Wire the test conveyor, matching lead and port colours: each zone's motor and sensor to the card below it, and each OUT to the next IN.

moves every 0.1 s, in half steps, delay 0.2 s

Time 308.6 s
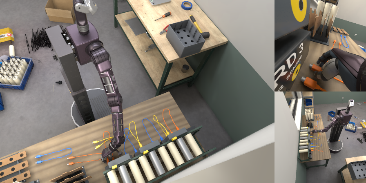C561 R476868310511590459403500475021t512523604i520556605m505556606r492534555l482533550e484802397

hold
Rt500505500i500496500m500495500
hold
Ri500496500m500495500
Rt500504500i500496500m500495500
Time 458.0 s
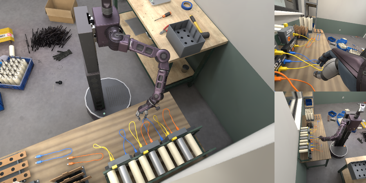C561 R533827375502585448400500497021t512523605i520556605m505556605r492534556l482533550e558751454

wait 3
B498497497
B493490486
R496500499 B486480471
B478470456
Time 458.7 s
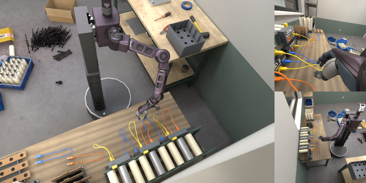C561 R532827375502585448400500497021t512523605i520556605m505556605r492534556l482533550e557751454

B471462444
B465456434
B462452427
B460449424
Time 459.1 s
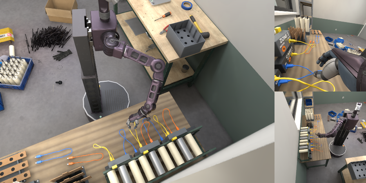C561 R512827354496585448400500509021t512523605i520556605m505556605r492534556l482533550e546751429

B460450425
B462453429
B467458437
B473464447
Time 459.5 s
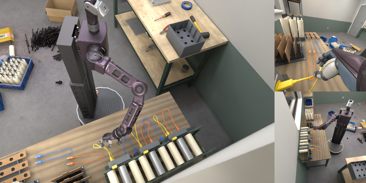C561 R462827318484585451405500532021t512523605i520556605m505556605r492534556l482533550e510751380

B480473459
B487483474
hold
hold
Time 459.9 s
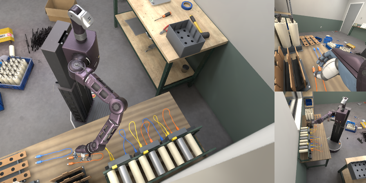C561 R431827304478585453410501544021t512523605i520556605m505556605r492534556l482533550e491751362

hold
hold
hold
hold
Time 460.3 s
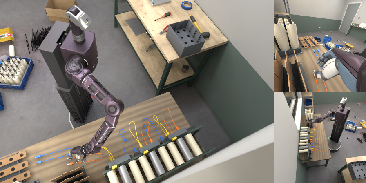C561 R428827303476585453411500546021t512523605i520556605m505556605r492534556l482533550e488751360

hold
hold
hold
hold
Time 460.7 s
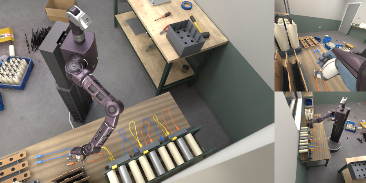C561 R427827303476585454411500546021t512523605i520556605m505556605r492534556l482533550e488751360

R497500503
R493508508500506500500
R490518518502512501500
R489530532503520499500
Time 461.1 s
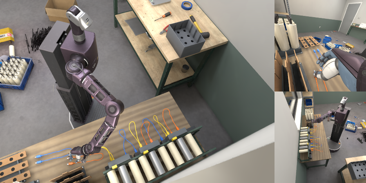C561 R427827303476585454411500546021t512523605i520556605m505556605r492534556l482533550e488751360

R489542547503526499500
R489552560501532498500
R489560566503534499500
R492566556503536499500
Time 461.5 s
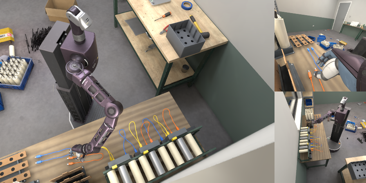C561 R425834310470586459419500559021t512523605i520556605m505556605r492534556l482533550e486755360

R491570539503534497500e468566500
R489568515501526496500e460576502
R485564499501518498500e451576501
R482548490501510498500e454562500
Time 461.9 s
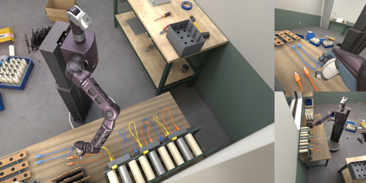C561 R423848320462587468436500577021t512523605i520556605m505556605r492534556l482533550e483766360

R482534490e462546500
R489518494
hold
hold
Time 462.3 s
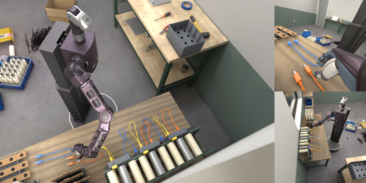C561 R420858318461587471441500581021t512523605i520556605m505556605r492534556l482533550e474779361

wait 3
R502498501
hold
hold
R499498502
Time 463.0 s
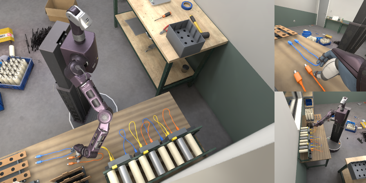C561 R420858318461588471441500580021t512523605i520556605m505556605r492534556l482533550e473780361

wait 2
R490504497t501496500i500504500m500504500e485514499
R480514491500502500500e470526496
R471522486e456534494
R468526483501504498500e445534488
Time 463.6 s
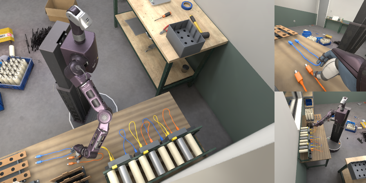C561 R419859317461587471441500581024t513521605i520558605m505558605r492534556l482533550e472780361

R475530488
R484530493
R494524498
R498516499
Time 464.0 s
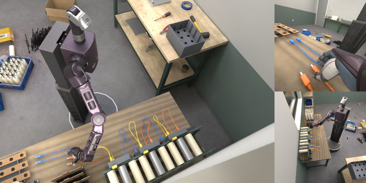C561 R413865314461588473442500582029t513519605i520560606m505560605r492534556l482533550e460788359

R499508502
hold
hold
hold
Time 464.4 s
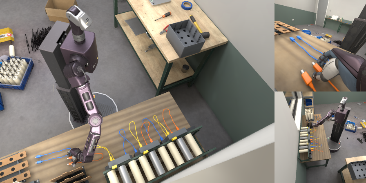C561 R413868314461588472442500582029t513519605i520560606m505560605r492534556l482533550e457789358

Rt500508500i500494500m500495500
hold
Ri500494500
Rt500506500i500494500m500495500
Rt500501499i500499499m500495500
Rm500495500
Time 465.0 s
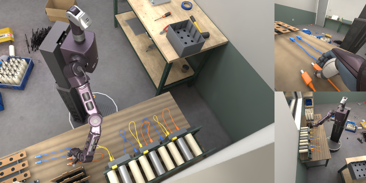C561 R413868314461588472442500582018t513525605i520555606m505556605r492534556l482533550e458789358

Ri499500499m500495500
Rm500495500
Ri500501500m500500499
Rt500509498i500497499m500498498r500500499l500500499
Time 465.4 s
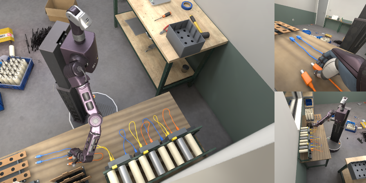C561 R413868314461588472442500582014t513525604i520555605m505550605r492534556l482533550e458789358

Rt501517495i499493498m500494497r500500497l500500498
Rt501514495
R499490502t501512496l501500498
R501476503t501512496m499492496r500500498l501500498
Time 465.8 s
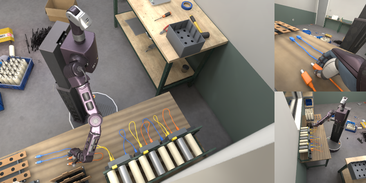C561 R413868314461588472442500582012t513528604i520554605m505550605r492534555l482533549e457789358

R501456503500498500500r500500498
R504438501500494500500r500500498l500500498
R506420500500488500500
R512406502500482500500t501513496r500500498l500500498
